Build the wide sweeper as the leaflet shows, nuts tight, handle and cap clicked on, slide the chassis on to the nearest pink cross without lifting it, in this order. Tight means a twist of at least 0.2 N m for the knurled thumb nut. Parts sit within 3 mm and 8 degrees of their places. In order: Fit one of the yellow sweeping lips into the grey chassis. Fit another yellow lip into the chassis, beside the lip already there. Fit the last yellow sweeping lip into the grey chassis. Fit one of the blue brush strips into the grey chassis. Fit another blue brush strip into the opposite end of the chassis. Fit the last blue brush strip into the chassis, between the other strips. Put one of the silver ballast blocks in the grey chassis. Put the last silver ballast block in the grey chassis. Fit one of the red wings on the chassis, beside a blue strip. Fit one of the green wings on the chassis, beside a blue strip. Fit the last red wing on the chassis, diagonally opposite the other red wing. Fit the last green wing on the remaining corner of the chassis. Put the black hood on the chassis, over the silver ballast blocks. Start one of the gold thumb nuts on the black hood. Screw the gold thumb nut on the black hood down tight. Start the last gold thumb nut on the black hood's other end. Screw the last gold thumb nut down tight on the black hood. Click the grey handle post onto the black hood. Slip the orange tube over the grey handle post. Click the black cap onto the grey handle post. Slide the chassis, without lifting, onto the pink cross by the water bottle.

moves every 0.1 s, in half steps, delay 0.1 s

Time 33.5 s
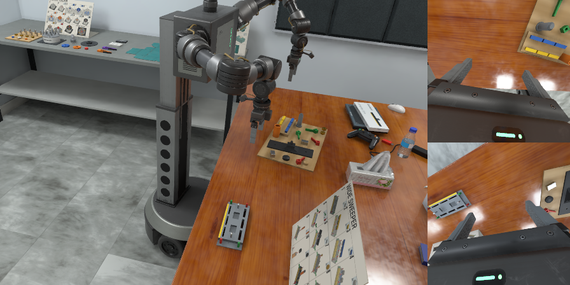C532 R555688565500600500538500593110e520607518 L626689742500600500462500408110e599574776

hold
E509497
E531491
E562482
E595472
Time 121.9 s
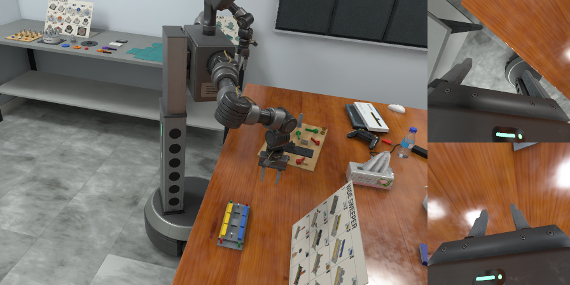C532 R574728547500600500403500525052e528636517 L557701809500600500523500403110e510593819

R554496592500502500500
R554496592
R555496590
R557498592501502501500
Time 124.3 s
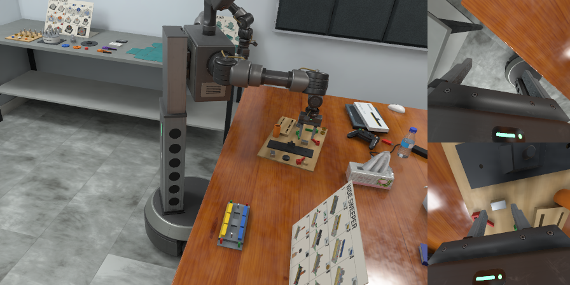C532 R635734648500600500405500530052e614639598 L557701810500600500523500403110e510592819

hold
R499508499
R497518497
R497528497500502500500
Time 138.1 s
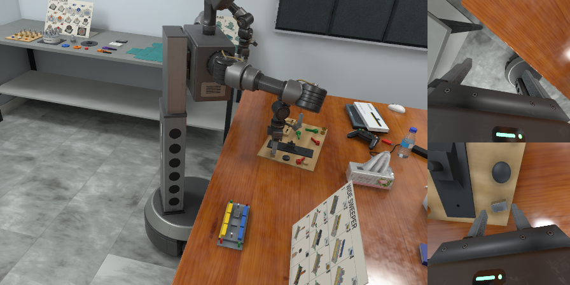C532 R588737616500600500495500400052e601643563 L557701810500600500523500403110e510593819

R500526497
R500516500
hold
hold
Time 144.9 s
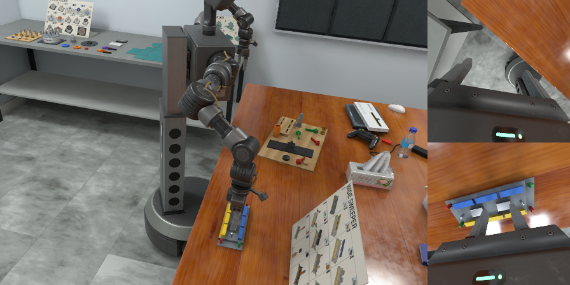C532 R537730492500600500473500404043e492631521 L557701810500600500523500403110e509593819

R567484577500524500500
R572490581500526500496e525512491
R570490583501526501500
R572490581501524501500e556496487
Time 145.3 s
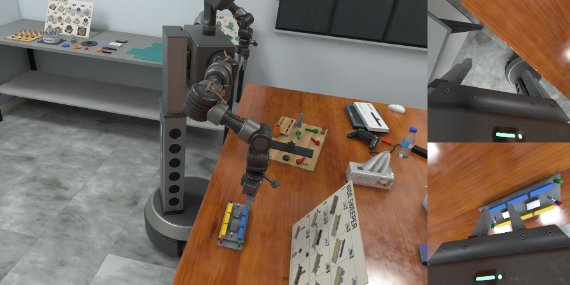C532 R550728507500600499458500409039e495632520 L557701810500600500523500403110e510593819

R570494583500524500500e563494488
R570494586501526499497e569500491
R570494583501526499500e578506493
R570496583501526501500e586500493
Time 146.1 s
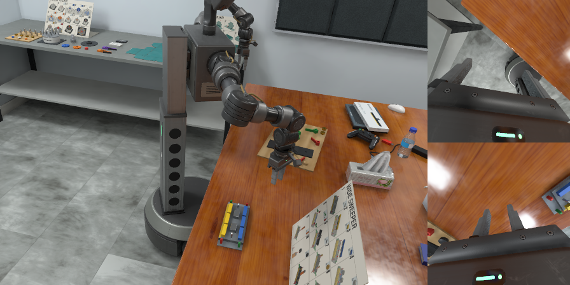C532 R582726545500600500426500432036e533635517 L557701810500600500523500403110e510593819

R568502583500526500500
R566504587501526501500
R562506592501526501500
R559508592500526500500
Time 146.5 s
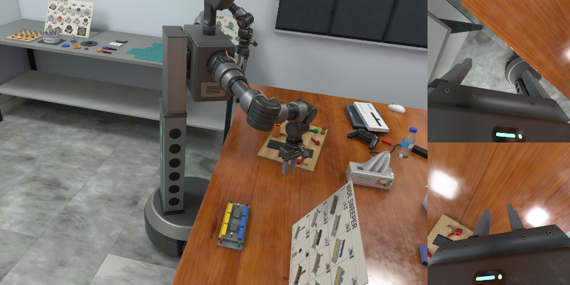C532 R595726561500600500416500446036e550639521 L557701810500600500523500403110e510593819

R555508593500524500500e599514549
R554508595500524500500e599500558
R554510595500526500500e600488566
R551514595500526500500e597480575
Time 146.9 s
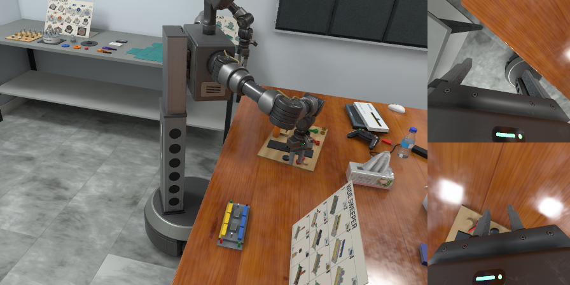C532 R607728581500600500407500462036e572642532 L557701809500600500523500403110e510592819

R548512586500522500500e584474574 Le500500500
R540510574500518500500e569484567
R527516547501514499500
R515520525501508499500
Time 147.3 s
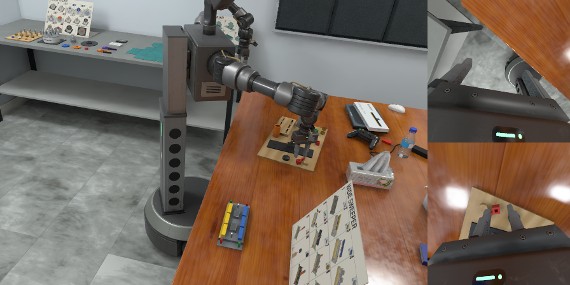C532 R617731599499600500403499477036e590638548 L557702810500600500523500403110e510593819

R505514510
R500506503
hold
hold
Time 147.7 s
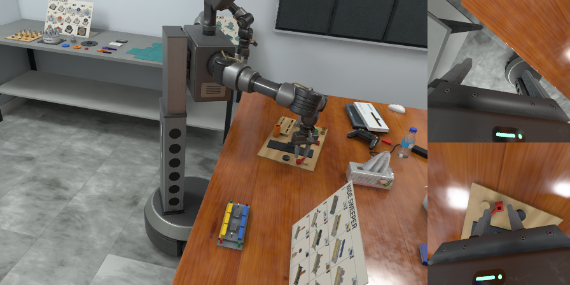C532 R618734601500600500402500480036e593640551 L557701810500600500523500403110e510593819

R500504500500504500500
R500512500500508500500
R499520499500508500500
R499526499500508500500
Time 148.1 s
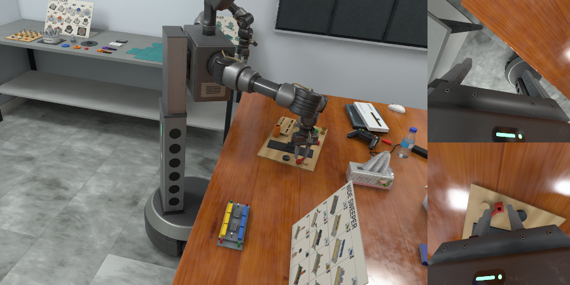C532 R618736601500600500401500483036e593641551 L557701810500600500523500403110e510593819

R500526500
R500522500
R499514499
hold
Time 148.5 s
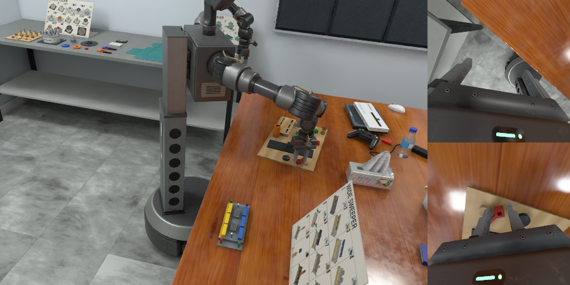C532 R618741600500600500401500486036e593644552 L557701810500600500523500403110e510593819

hold
R500498500500500500464
hold
hold
hold
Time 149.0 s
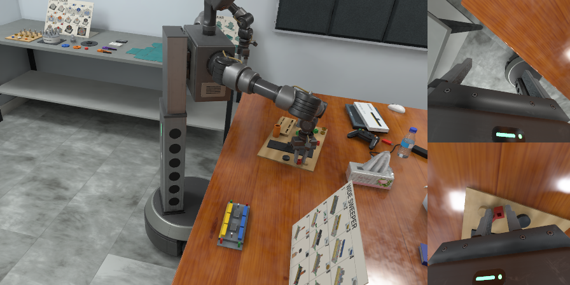C532 R618741600500600500401500486020e593644552 L557701810500600500523500403110e510593819

hold
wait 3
R499486499
R494470495500502500500
R480460478500504500500
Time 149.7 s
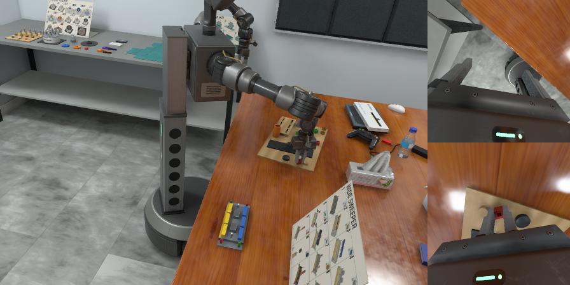C532 R617740600500600500401500486019e593644552 L557701810500600500523500403110e510593819

R465462459500506500500
R450468439500508500500
R437478427500508500500
R433484420500508500500
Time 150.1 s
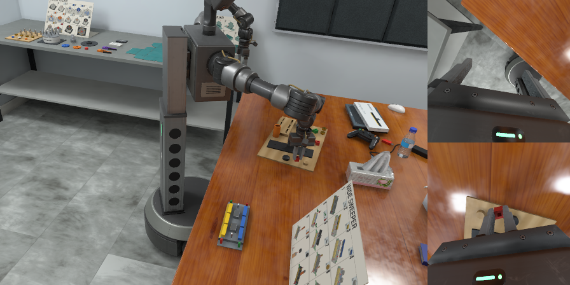C532 R609731590500600500400500491019e580640538 L557701810500600500523500403110e510593819

R433486420499510501500
R433488420499510501500
R431490421500510500500
R433492423500510500500
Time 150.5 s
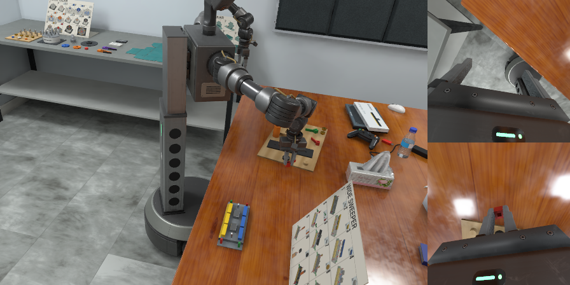C532 R596729575500600500400500497019e565639528 L557701810500600500523500403110e510593819

R433494420500508500500
R433496420499508501500
R431500421499510501500
R431502421500510500500e386486481
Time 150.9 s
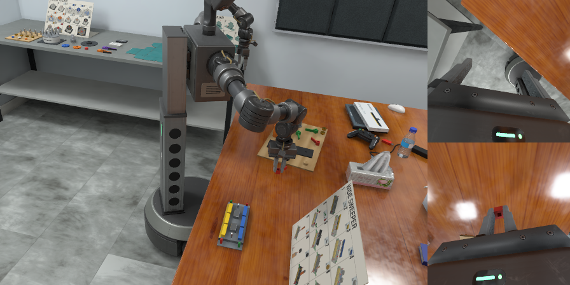C532 R579727556500600500400500505019e534639517 L557701810500600500523500403110e510593819

R434502421500510500500e395468492
R431504419500510500500e407452500
R432506417500510500500
R433508420500510500500
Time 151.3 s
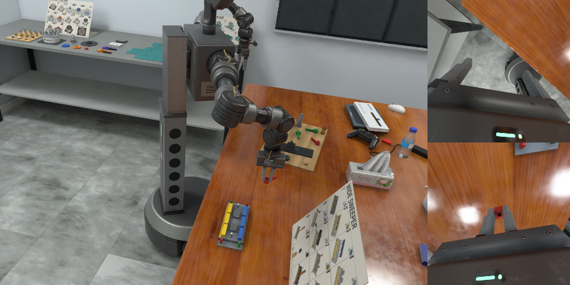C532 R567728541500600500401500512019e517633516 L557701810500600500523500403110e510592819

R435510423499510499500
R438512428499508499500
R447514436500508500500
R465518459e472506507
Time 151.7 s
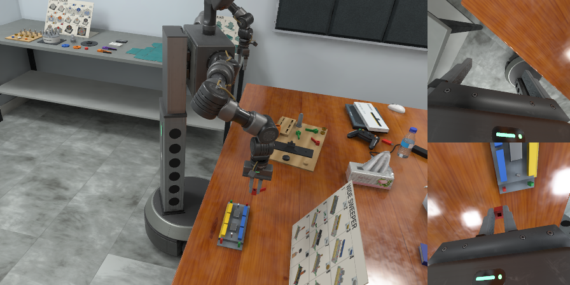C532 R551731522500600500402500519019e499628519 L557701810500600500523500403110e510593819

R482520478499502501500
R494514492
hold
hold
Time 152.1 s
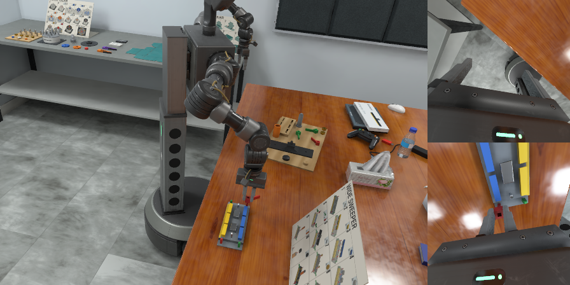C532 R547734518500600500402500521019e498629519 L557701810500600500523500403110e509593819

hold
R499506501
R499512501500502500500
R500514500
R500514500
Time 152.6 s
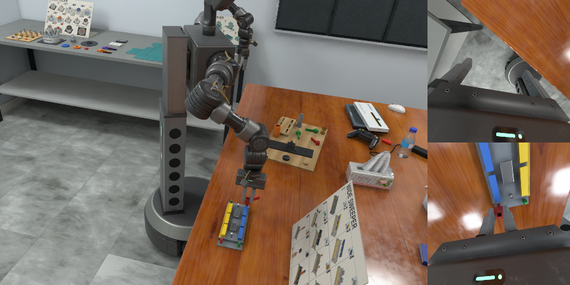C532 R547735518500600500402500521019e498630519 L557701810500600500523500403110e509593819

R500518500
R500522500
R500524500
R500520500
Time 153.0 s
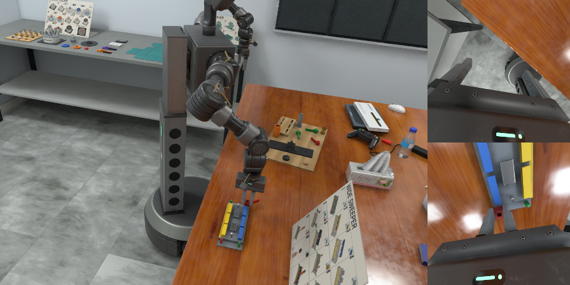C532 R547740518500600500402500521019e500632519 L557701810500600500523500403110e509593819

R500510500
hold
hold
hold
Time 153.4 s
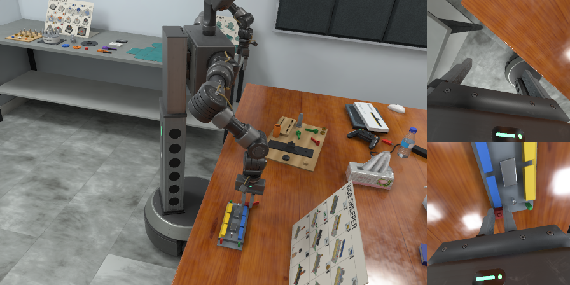C532 R547742518500600500402500522019e501632518 L557701810500600500523500403110e509593819

hold
R500500500500500500511
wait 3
R500496500
R500482500
